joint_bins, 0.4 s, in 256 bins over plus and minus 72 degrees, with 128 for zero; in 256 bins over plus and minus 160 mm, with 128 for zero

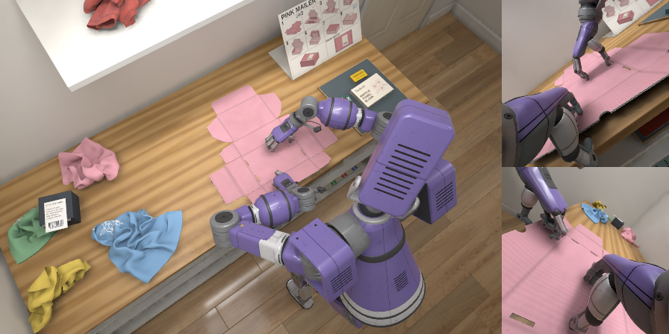R joints 78 35 -62 84 85 -62 -46, 519 -68 837, 1 0 -100, 14 99 1, 70, tips 15 2 124, 21 88 125, 4 87 125, -12 90 122. L joints 87 32 -107 133 9 -95 103, 365 35 826, 9 -1 -100, -100 5 -9, 31, tips 16 -15 107, 16 -79 107, 6 -44 74, -10 -40 66. Torso joints 433. Base. Camera 31 455 2212, 32 -24 -92, -57 -82 2

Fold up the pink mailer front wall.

128 128 128 128 128 128 128 181 128 128 128 128 128 128 128 128 128 128 128 128 137 131 137 125 146 134 120 81 128 128 128 128 128 128 128 128 128 128 128 128 128 128 128 128
